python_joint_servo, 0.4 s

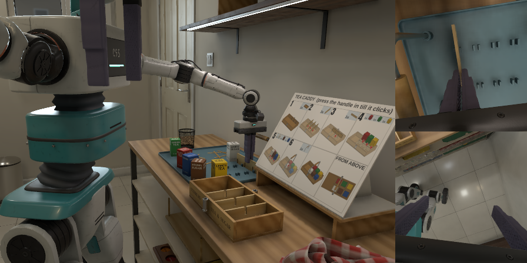R joints 165 74 -125 117 124 -115 45, 288 -359 417, 0 0 -100, 0 -100 0, 128. L joints 79 54 -99 64 92 -71 -50, 528 447 47, 0 0 -100, -87 -50 0, 4. Torso joints 401. Base. Camera 454 -798 432, -11 97 -21, 99 11 1
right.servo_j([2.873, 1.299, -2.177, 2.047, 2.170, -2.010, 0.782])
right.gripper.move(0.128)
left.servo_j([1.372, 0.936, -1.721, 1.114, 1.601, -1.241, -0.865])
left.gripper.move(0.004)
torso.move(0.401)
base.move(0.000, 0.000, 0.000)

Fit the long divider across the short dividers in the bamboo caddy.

right.servo_j([2.875, 1.300, -2.177, 2.048, 2.171, -2.011, 0.782])
left.servo_j([1.397, 0.952, -1.712, 1.140, 1.597, -1.272, -0.855])
left.gripper.move(0.000)
